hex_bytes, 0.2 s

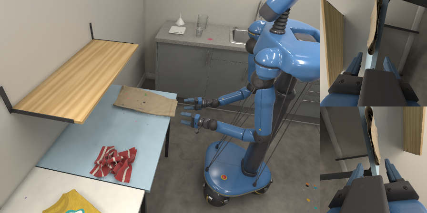R 223 1075 1378, -100 8 2, -8 -100 0, 64. L 187 1074 1218, -91 9 41, 8 100 -3, 64. Base. Camera 1851, 2 62 78, 100 -2 0

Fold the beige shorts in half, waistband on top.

7CA81C8757CB7E97FF58A83E7E38858497E6800595800800800
